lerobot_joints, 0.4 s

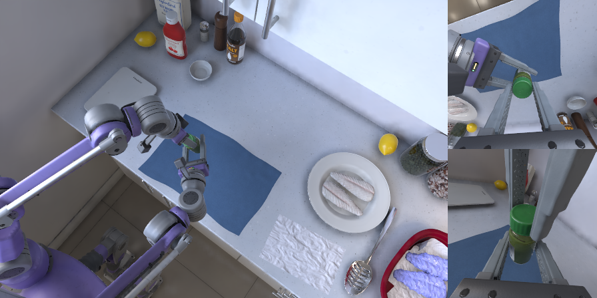R joints 5 -4 105 72 42 78, 529 -72 110, 74 58 -35, 67 -68 29, 42. L joints -28 17 61 -7 62 19, 499 -73 174, 29 -12 -95, 17 98 -8, 38. Torso joints 193. Camera 225 -373 1108, 31 20 -93, 59 -81 3
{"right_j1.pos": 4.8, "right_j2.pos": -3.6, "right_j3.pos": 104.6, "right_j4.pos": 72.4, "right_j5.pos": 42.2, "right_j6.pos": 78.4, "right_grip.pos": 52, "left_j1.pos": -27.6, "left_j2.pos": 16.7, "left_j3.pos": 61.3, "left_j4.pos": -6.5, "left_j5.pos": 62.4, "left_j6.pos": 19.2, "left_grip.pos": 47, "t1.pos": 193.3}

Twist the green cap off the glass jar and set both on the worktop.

{"right_j1.pos": 4.8, "right_j2.pos": -3.5, "right_j3.pos": 104.6, "right_j4.pos": 72.4, "right_j5.pos": 42.3, "right_j6.pos": 78.5, "right_grip.pos": 40, "left_j1.pos": -27.6, "left_j2.pos": 16.5, "left_j3.pos": 61.2, "left_j4.pos": -6.7, "left_j5.pos": 62.1, "left_j6.pos": 69.2, "left_grip.pos": 35, "t1.pos": 193.3}
